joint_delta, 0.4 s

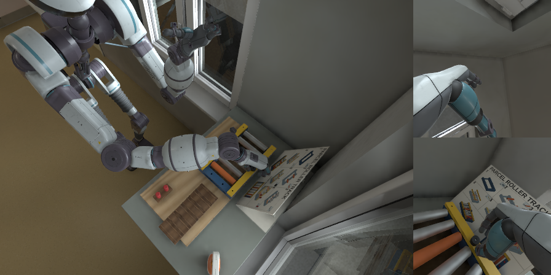R joints 89 6 -52 64 35 -62 19, 958 116 898, 10 4 -99, 90 42 11, 33, tips 20 31 153, 30 85 155, 5 85 155. L joints 54 5 -5 139 11 -24 114, 584 126 1449, 18 -66 73, -78 -55 -30, 119, tips 21 14 152, 30 -130 154, 6 -130 154. Torso joints 436. Base. Camera 1029 -362 1937, -29 39 -87, 78 62 2

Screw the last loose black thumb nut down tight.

R489501497521489491515499t501500500i500500500m500500500 L500499500500499500500500t500500500i500500500m500500500 B500500500
